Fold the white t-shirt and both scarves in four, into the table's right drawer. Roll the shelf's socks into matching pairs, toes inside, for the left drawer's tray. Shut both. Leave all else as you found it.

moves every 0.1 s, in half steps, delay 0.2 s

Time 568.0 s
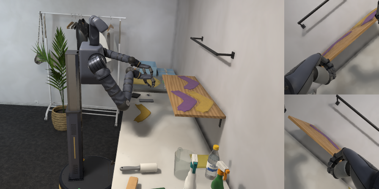C520 R531650716547588509586452518000t515540624i521556625m504554625r487552622l472554610e478663646 L530650787547588491414547518000t515460624i521445625m504447625r487448622l473445609e414617835

R578462508501500494500t500502499m500499500e536472463 L580464506499502494500t500493498i500503499m500502499
R586466506503500494500t501512496i499494498m500497499e547460452 L586468506499502494500t502483493i499508496m500505497
R590470507503500494500t503524490i499489495m501494497e550454445 L590472507499500494500t502479491i499510495m500506497
R588478507503500492500t502517494i499492497m500496498e537462451 L588482507499500494500t501489496i499506498m500503499
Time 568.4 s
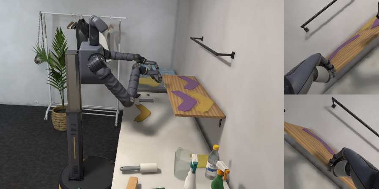C520 R546641717551586510584448517000t515542625i521553626m504551625r487551622l472553610e488655647 L546641788551586490416552517000t515458624i521447625m504450625r487449622l473447609e427623831

R584486506503500492500t501506498i500496499m500498499e522474458 L584486506499502494500t501498500i500502500m500501500
R580496506t501501499i500497499m500499499 L578496506499502494500t501499500i500502500
R578502506500500496500t500501499i500497499m500499500 L578504508
R578510506 L580512508500500498500
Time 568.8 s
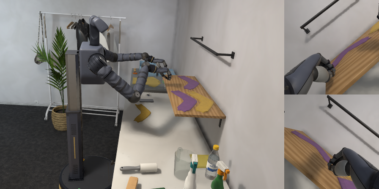C520 R565636717555583511581444517000t515546624i521554626m504550625r487551622l472553610e495647647 L564636788555583489419556516000t515456624i521446626m504450625r487449622l473447609e443626825

R582514504500500496500 L584514506500500498500
R584516504 L584518506500500498500
R582516504 L584520508
R578520506502500498500e516478479 L581522510500500498500
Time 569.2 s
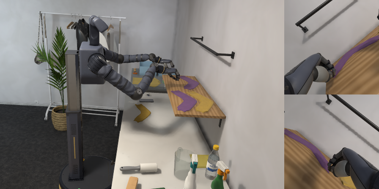C520 R582637718557582511580442517000t515544624i521554626m504550625r487551622l472553610e498643649 L582637788556582489420557516000t515457624i521446626m504450625r487449622l473447609e458626816

R574522505 L579524510i500503499m500501500
R566522504500500496500 L573524511500498498500
R558524506 L565524510500498498500
R546524504 L551526511500498498500
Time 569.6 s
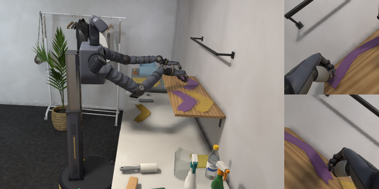C520 R599640718557581512579441516000t515544624i521554626m504550626r487551622l472553610e502636654 L598641788557581489420558516000t515457624i521446626m504450625r487449622l473447609e473623802

R534522505500500498500 L539526510500500498500m501500499
R520522504 L525526510500500498500
R508522505500500498500t501504499 L515526508
R502524504 L509528509t500496499m500501500
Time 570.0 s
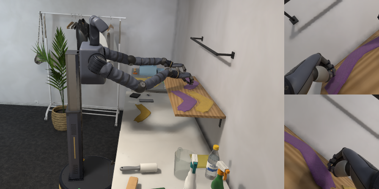C520 R608644718559580512578440516000t515544624i521554626m504550626r487551622l472553610e503633658 L607645788559580488421560516000t515457624i521447626m504450625r487449622l473447609e482620790

R502526504 L507528509
R502526504 L507530507
R502524504 L510526505
R502516504 L509520507t501491497i499506498m500504499r500504500l500504500
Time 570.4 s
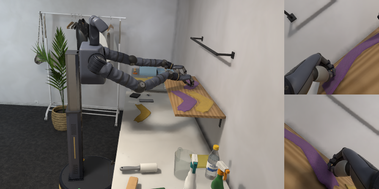C520 R608648718559580512578440516000t515544624i521554626m504550626r487551622l472553610e502635659 L607649788559580489422560516000t515456624i521446626m504450625r487449622l473447609e483620787

R502512504t502515494i499491496m501496497r500496500l500496500 L509518507t503480491i499513495m500507497
Rt503526487i498484493m501492496 L509518507t505470483i498520491m501511494
R502510504t505531483i498481491m501491495 Lt505470482i498520490
R498506504500500502500 L503512508500500502500t505472484
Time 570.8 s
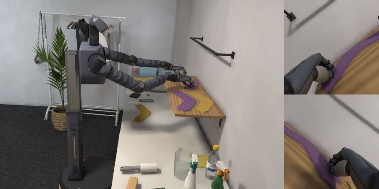C520 R608650718559579512578439516000t515547623i521554626m504550625r487549622l472551610e501636659 L607650788559580489422560516000t515452623i522446626m503451626r487452622l473450609e484620786

R492504503t505528484 L497512508500500504500
R494506503500500502500t505527484 L499514506
L503514506
R502506504
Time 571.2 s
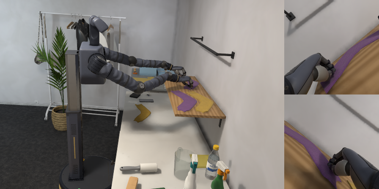C520 R607651718559580512578440516000t514550622i522554626m504550625r487547622l472549610e501637658 L606651788558580489421559516000t515450622i522446626m504451625r487453622l473451609e482623789

hold
hold
R491504505 L497512510500500502500
R480504504500500502500 L485512509500500504500
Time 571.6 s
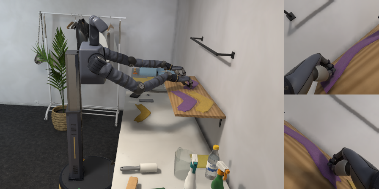C520 R606651718559580512578440516000t514550622i522554626m504550625r487547622l472549610e501637658 L606651788559580489421560515000t515450622i522446626m504451625r487453622l473451609e481623789

R469506505 L473512507500500504500e472512539
R463504504500500504500 L467514507500500504500e468506543
R460504502 L463514508
R458506502e490526441 L459514508
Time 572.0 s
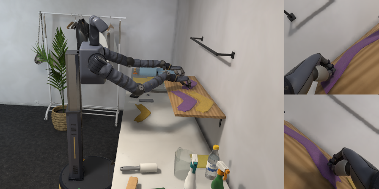C520 R601651718558581512579441516000t514550622i522554626m504550625r487547622l472549610e499641655 L601651788557581490420558516000t515450622i522446626m504451625r487453622l473451609e473627800

R455506504498500502500 L455514506500502504500
R453506504498500504500 L453512506
R451506505500500504500 L451512507500502504500
R451506503500500504500 L451512507500502504500
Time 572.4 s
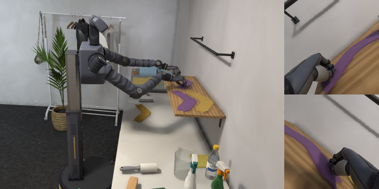C520 R591651717557582512580442517000t514550622i522554626m504550625r487547622l472549610e496645650 L591651788556582490420557516000t515450622i522446626m504451625r487453622l473451609e463629810

R451506503 L451512505
R453506504500500504500 L451512505499502506500
R455506504 L453512506
R457506504e487518450 L455512506
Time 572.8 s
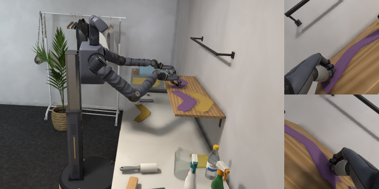C520 R580651718555583512581444517000t514550622i522554626m504550625r487547622l472549610e492650648 L580651788556583490419556516000t515450622i522446626m504451625r487453622l473451609e453630817

R461506504498502504500 L457512504498502504500e481508508
R466506503 L461512504499502506500
R469506505500500504500 L467512505
R476506504 L473512505
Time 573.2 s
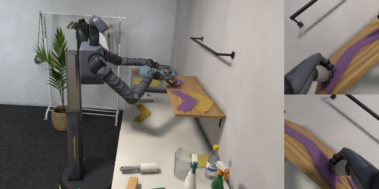C520 R571651717554584511582445517000t514550622i522554626m504550625r487547622l472549610e490653646 L570651788554584490418555516000t515450622i522446626m504451625r487453622l473451609e445630822

R483506504500500504500 L482512504499500506500
R490506503 L487512505
L494512503
R500506504t505526485 L498510504t505475485i498520491
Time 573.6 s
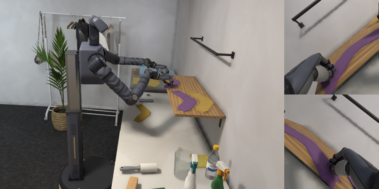C520 R566651718552585511583447517000t514550622i522554626m504550625r487547622l472549610e489654645 L565650788552585491417553516000t515450622i522446626m504451625r487453622l473451609e442630824

R502502504t504518491i498485494m501495497r500502500l500502500 L500508504t503483490i498515493m500506496r500498500l499498500
R502496504500500500500t502501499i499494498m500501499r500506500l499506500 L500502504498502500500t502499499i499506498m500499499r500494500l499495500
R502486504500500498500t501487502i499502499m500507500r500507499l499512501 L500490504t501513502i500498499m500492500r500492500l500491500
R499476506500500496500t500489502i499500499m500505500r500507500l500506500 L498480504498502498500t501512503i501500500m500493501r500492500l499494500
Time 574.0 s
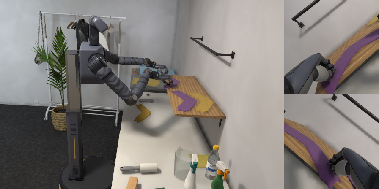C520 R565650717552585511583447517000t515550622i522555626m504550625r487548622l473550610e489654646 L564650788552585491417553516000t514450622i520445626m504451625r487452622l472450609e441630824

R497476506500500496500t500486502i500505500m500509501r500509500l500506500 L498478502498502496500t500515502i500495499m500490501r500491500l500491500
R496484504503500494500t500493501i500504501m500504501r500506501l501503499 L494486503499502494500t500508501i500497500m500495501r500495500l500495500
R486492499503500490500t500490500i500509500m500509500r500510500l500506499 L485492505499502490500t500510500i500491500m500491500r500491500l500492500
R474496495503500486500t500497500i500503500m500503500r500503500 L473498505497500488500t500504500i500496500m500497500r500496500l500496500
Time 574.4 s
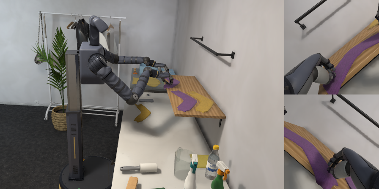C520 R565645718554583511582445517006t515537624i521557625m504558625r487557621l472559610e490653646 L564646788554583489418555516007t515464624i521442625m504442625r487442622l472440609e440629825

R460498494504500484500t500490500i500510500m500510500r500510500l500509500e474522435 L461500506495500485500t500510500i500490500m500490500r500490500l500490500
R453500491504500484500t500497500i500503500m500503500r500503500l500505500 L453502507498502484500t500503500i500497500m500497500r500497500l501496500
R453502491504500484500t500489500i500510500m500510500r500510500l500512500 L453502506498502484500t500510500i500490500m500490500r500490500l500489500
R458504494504500484500t500498500i500502500m500502500r500502500l500503500 L459504504495502485500t500503500i500498500m500498500r500497500l500497500
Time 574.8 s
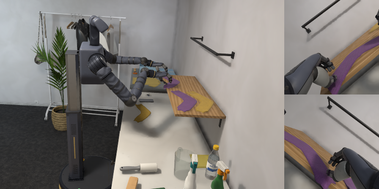C520 R558643716563577513575436516022t515529624i521566626m504565625r487566622l472567609e485658641 L558644788563577488424564515023t515472624i521434625m504434625r487434622l472432609e430631827

R472510495502500484500t500490500i500510500m500510500r500510500l500510500 L471510505495502485500t500510500i500490500m500490500r500490500l500490500
R482514498501500486500t500498500i500502500m500502500r500502500l500502500 L481516506497500486500t500503500i500498500m500498500r500498500l500498500
R486524501503500486500t500490500i500510500m500510500r500510500l500508500 L485526505497500486500t500510500i500490500m500490500r500490500l500490500
R488534501503502486500t500497500i500502500m500502500r500502500l500502500 L487534505497500486500t500503500i500498500m500498500r500498500l500498500
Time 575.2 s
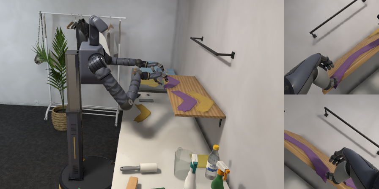C520 R551643714571568515567427514037t515521624i521573626m504573625r487574622l472576609e479662638 L550644789571569486432572514038t515480624i521426626m504426626r487426622l472423610e421636827

R490542501503502486500t500490500i500510500m500510500r500510500l500510500e468514441 L491544505497502486500t500510500i500490500m500490500r500490500l500490500
R494544503503500486500t500490500i500509500m500509500r500510500l501507500 L495546506497500486500t500509500i500491500m500491500r500491500l500492499
R500532504 L498532504
R500516504500500498500 L502516502498500498500
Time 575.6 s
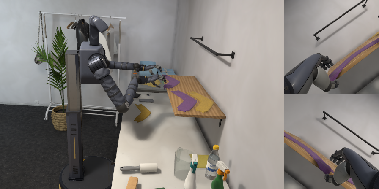C520 R548650714578560516559420512052t515514624i521581626m504581625r487581622l472584609e473666634 L547650790578561485441580512054t515487624i521419626m504419626r487418622l472414610e417645821

Rl500501500 L502506502
hold
hold
R502502502l499501500
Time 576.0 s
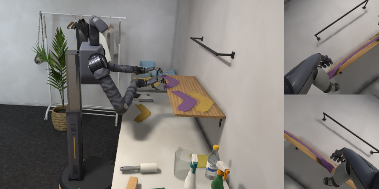C520 R548652714580558516557419512065t514506624i521587626m504587625r487588622l473587609e473667634 L547652790580558484443581511066t515493624i521413626m504413626r487412622l473414610e416646820

R508506503l499502500 L506508503
R518512504 L518514502
R524516506 L526518503
R528514505 L528516503
R526510505 L526514503
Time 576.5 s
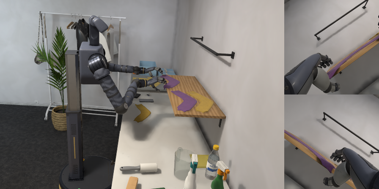C520 R550653714580558516557419512065t514506624i521587626m504587625r487588622l472590609e473666634 L549653789580558484443581511066t515493624i521413626m504413626r487412622l473414610e419647820

R526508505 L526510503
R526506505 L526506503
R528506503 L528506503
R526506503 L528506503
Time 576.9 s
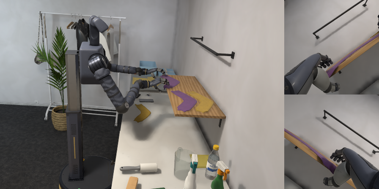C520 R556654715580558516557419512066t514506624i521587626m504587625r487588622l472590609e475665635 L555655789580558484443581511066t515493624i521413626m504413626r487412622l473414610e425646819

R522504504e508488461 L524506504
R516504504 L516506504
L508504503
hold
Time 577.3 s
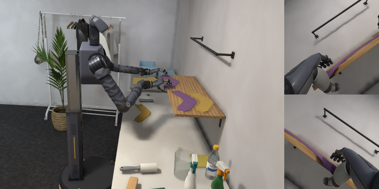C520 R561655715580558516557419512066t514506624i521587626m504587625r487588622l472590609e478663636 L560655790580558484443581511066t515493624i521413626m504413626r487412622l473414610e429645819

hold
Rt501503500m500499500r500498500l500498500 Lt500496500i500501500m500501500r500502500l499498499
Rt501512500i499495500m500497500 Lt501490500i500504500m500502500
R500502502t500501500i500501500m500499500r500496500l500497500 L502502502t500498500i500501500m500501500r500504500l499500499
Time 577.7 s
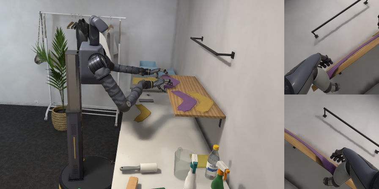C520 R561655715580558516557419512065t514506624i521587626m504587625r487588622l472589609e478663636 L560655790580558484443581511066t515493624i521413626m504413626r487412622l473414610e429645819

R500498502t500511499i500494499m500496499 L500500504t501488499i500506500m500504499l499500499
R498496502t499500500i500498500m500497500r500497500l500497500 L498498504t499500500i500503500m500503500r500503500l499497499
R498494502t500501500i500496500m500496500r500496500l500497500 L498498504i500504500m500505500r500504500l499497498
R496494502t500499500i500496500m500495500r500495500l500496500 L498496504t500493500i500504500r500505500l499502498
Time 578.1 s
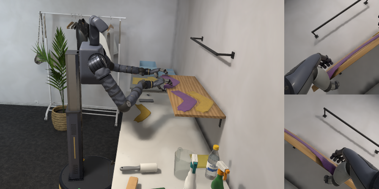C520 R561654715580558516557419512054t515515624i521583625m504584625r487584622l473586609e478663636 L560654790580558485443581511053t515485624i521417626m504415625r487416622l473418611e429645819

R496494502t501508500m500499500r500494500l500495500 L498494502t500499500m500503500r500503500l499495498
R498496504t500502500m500497500r500497500l500498500 L498496502t500497500i500505500m500505500r500505500l499504498
R498496504t500506500i500496500r500494500l500494500 L498496504m500505500l500501499
R498496502t500505499i500495500m500496500r500494500l500494500 L498498504t500497500i500505500m500505500r500505500l500504500
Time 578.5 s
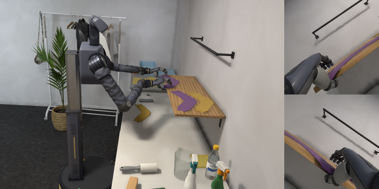C520 R560652714580558516557419512047t515518624i521579625m504580625r487579622l473580609e478663636 L559652790580558484443581511046t515482624i521422626m504419625r487420622l472416610e428644820

R498498502t500506499i500495500m500497500 L500500504i500503500m500501500r500504500l500505500
R498500502t500507499i500495500m500496500r500496500l500496500 L500500504t501487498i500507499m500503499r500506500l500508500
R498500502m500496499r500496500l500496500 L500500504t500498500i500503500m500504500r500504500l500502500
R498500502t500506499i500496499m500496499r500496500l500496500 L500502502t500497500i500504500m500505500r500504500l500505500
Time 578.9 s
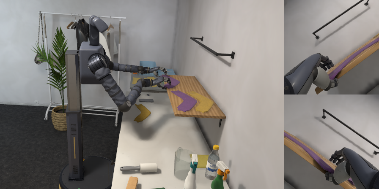C520 R560650714580558516557419512037t515523624i521574625m504576625r487573622l473575609e478663636 L559651790580558485443581511039t515480624i521427626m504424625r487426622l472422609e427644820

Rt500503500m500497500r500496500l500496500 L500502502m500504500
R500502502t500502500i500497500m500497501 L500502504t500498500i500504500m500505500r500504500l500505500
R500502502t500502500m500498500r500498500l500498500 L500504504t500499500i500502500m500501500r500505500l500506500
R498502502t500502500i500498500m500498500r500498500l500498500 L500504502t501490498i500506499m500503500r500505500l500506500
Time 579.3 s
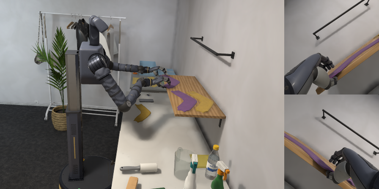C520 R559650714580558516557419512028t515528623i521569624m504572625r487568622l473570609e478663635 L558650790580558484443581511030t515475624i521431625m504429625r487430622l472428609e427644821

R498502504t500503500i500497500m500497500r500497500l500497500 L500504502t500499500i500503500m500503500l500503500
R500502504t500504500m500497500 L500504504t500498500m500505500l500501500
Rt500505499i500497500m500497500r500497500l500497500 Lt500494499i500504499m500502499r500503500l500503500
Rt500497501i500500501r500499500l500499500 Lt502479493i499511496m500505498r500504500l500504500
